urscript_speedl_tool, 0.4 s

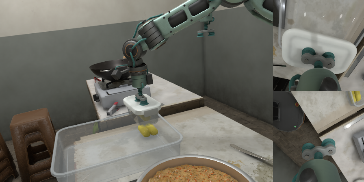R 292 76 931, -2 100 -2, -100 -2 -2, 40. L -14 261 713, 0 100 0, -36 0 93, 0. Camera 439, -4 29 96, 99 12 0

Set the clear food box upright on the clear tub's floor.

speedl(in_tool([0.000, 0.000, 0.000, 0.00, 0.00, 0.00]), a=5) # right
rq_move(0) # right
speedl(in_tool([0.184, 0.012, 0.128, 0.00, 0.00, 0.00]), a=5) # left
rq_move(255) # left
